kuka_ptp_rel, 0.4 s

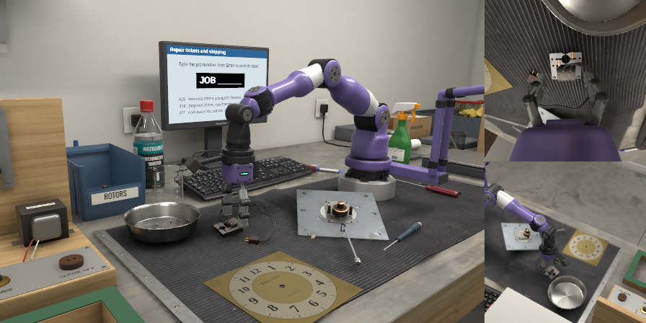R joints -1 56 58 1 64 12, 451 6 30, 4 -1 -100, -20 -98 0, 62. Camera 901 606 315, -60 -77 -22, -79 61 1

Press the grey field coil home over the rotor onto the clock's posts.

PTP_REL {A1 0.24, A2 1.87, A3 -0.80, A4 -0.02, A5 -1.01, A6 0.36}
